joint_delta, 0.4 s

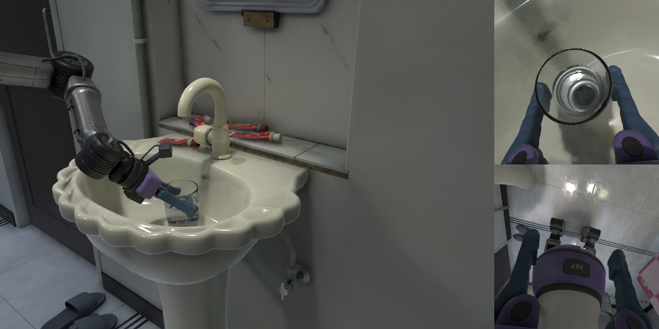R joints 119 3 -82 85 -62 100 -93, 372 57 1076, 0 0 -100, 0 -100 0, 100. L joints -4 77 -20 111 19 -82 106, 398 608 734, 27 70 -66, 93 -36 -1, 84. Torso joints 120. Camera 1029 58 1164, -58 72 -39, 78 63 -1

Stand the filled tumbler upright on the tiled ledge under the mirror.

R500502500502500500501500 L501515513513528495497490
